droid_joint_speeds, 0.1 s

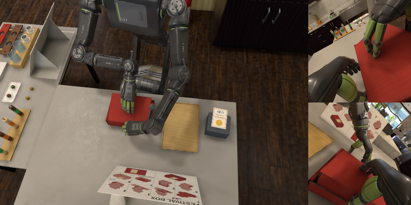R joints 55 6 -83 101 14 -89 79, 443 92 881, 10 3 -99, 98 14 10, 88, tips 15 -2 126, 21 101 126, 4 102 125, -13 97 122, -28 97 106. L joints 55 18 -42 43 86 -80 -68, 561 135 838, -18 -12 -98, -21 97 -7, 61, tips 15 -9 124, 21 -85 125, 4 -85 125, -12 -85 122, -28 -87 109. Torso joints 458. Base. Camera 917 401 2011, -41 -16 -90, -29 96 -4

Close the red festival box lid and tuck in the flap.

[0.00, 0.00, 0.00, 0.00, 0.00, 0.00, 0.00, 0.24, 0.000, 0.012, 0.010, 0.000, -0.016, 0.009, 0.000, 0.000, 0.000, 0.000, 0.000, 0.000, 0.000, 0.000, 0.000, 0.00, 0.00, 0.00, 0.00, 0.00, 0.00, 0.00, 0.38, 0.000, 0.000, 0.000, 0.000, 0.000, 0.000, 0.000, 0.000, 0.000, 0.000, 0.000, 0.000, 0.000, 0.000, 0.000, 0.000, 0.000, 0.000, 0.00]
